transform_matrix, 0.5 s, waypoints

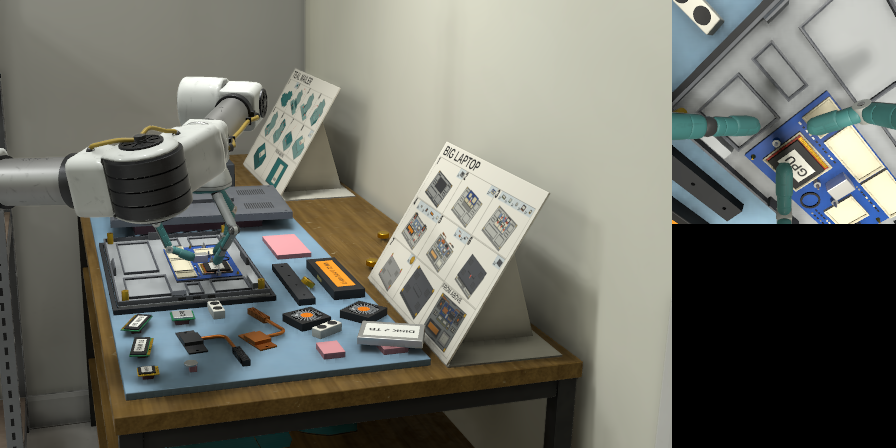R 543 -110 40, 1 1 -100, -31 95 0, 44, tips 0 -29 168, 24 14 167, -24 14 168. Base. Camera 255 -1649 553, 31 91 -27, 95 -32 1
matrix: -0.951 -0.310 0.007 0.543 -0.310 0.951 0.006 -0.110 -0.009 0.003 -1.000 0.040; gripper: 0.044; thumb: 0.000 -0.029 0.168; index: 0.024 0.014 0.167; middle: -0.024 0.014 0.168
base: 0.000 0.000 0.000

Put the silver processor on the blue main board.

matrix: -0.412 -0.911 -0.002 0.500 -0.911 0.412 0.003 -0.211 -0.001 0.003 -1.000 0.039; gripper: 0.043; thumb: 0.000 -0.027 0.167; index: 0.025 0.014 0.168; middle: -0.023 0.013 0.168
